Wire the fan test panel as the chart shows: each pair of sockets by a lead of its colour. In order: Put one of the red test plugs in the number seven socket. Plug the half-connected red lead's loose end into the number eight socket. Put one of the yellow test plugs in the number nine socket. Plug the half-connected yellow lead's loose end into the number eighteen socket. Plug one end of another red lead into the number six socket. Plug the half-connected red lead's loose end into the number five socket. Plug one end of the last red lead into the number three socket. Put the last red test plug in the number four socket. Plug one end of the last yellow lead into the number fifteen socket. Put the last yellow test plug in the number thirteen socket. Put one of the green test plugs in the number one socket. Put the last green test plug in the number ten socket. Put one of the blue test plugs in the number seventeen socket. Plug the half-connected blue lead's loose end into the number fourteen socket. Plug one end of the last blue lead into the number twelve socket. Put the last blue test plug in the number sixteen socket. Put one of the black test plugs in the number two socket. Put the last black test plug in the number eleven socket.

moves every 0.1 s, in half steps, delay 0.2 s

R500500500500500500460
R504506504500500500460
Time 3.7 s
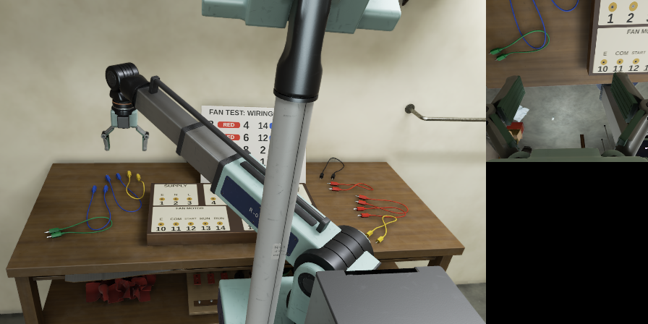C529 R426653534500600500599500516096e444603518

R511518513500502500460
R524536526498512500460
R537554539496530500460
R547566547494552500475
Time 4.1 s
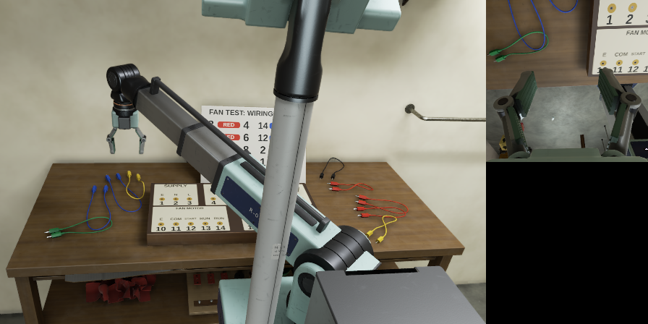C529 R427655535500600500599500515060e445604518

R550572554492570501500
R550572554492580501500
R550572556490584503500
R550572554492578503500
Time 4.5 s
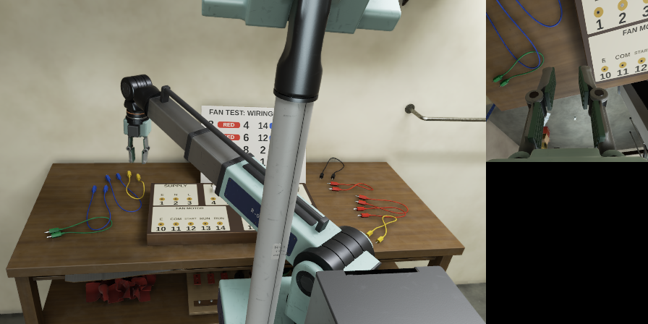C529 R433664541500600497600500492027e451612526

R552574556492570503500
R549568549494552502500
R539554541498530502500
R526536526
